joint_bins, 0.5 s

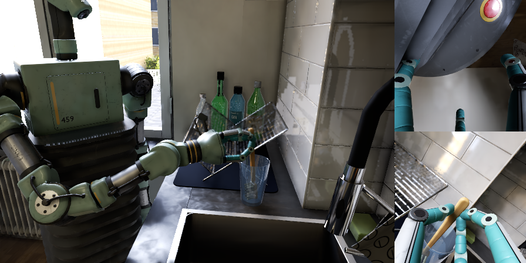R joints 49 -7 -63 87 -158 20 -86, 498 327 1112, 35 93 10, 93 -36 10, 8, tips 0 -19 145, 2 7 145, -8 6 143. L joints -19 5 -12 39 1 -15 0, 45 232 365, 12 0 -99, -94 32 -11, 142, tips 0 82 147, 71 -41 147, -71 -41 147. Torso joints 402. Camera 970 -227 1385, -74 58 -33, 61 79 1

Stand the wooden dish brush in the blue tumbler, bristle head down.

128 128 128 128 128 128 128 3 128 109 141 145 142 149 112 138 144 128 128 128 128 128 128 128 255 128 128 128 128 128 128 128 128 128 128
